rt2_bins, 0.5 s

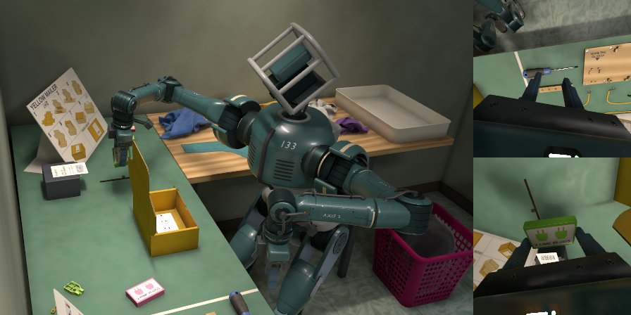R 351 -460 149, -2 -19 -98, 39 90 -19, 87. L 429 285 161, 0 0 -100, 68 73 0, 41. Base. Camera 1208 828 991, -66 -58 -48, -70 71 9

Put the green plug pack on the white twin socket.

0 88 205 124 135 128 127 58 128 128 128 128 128 128 160 128 128 128
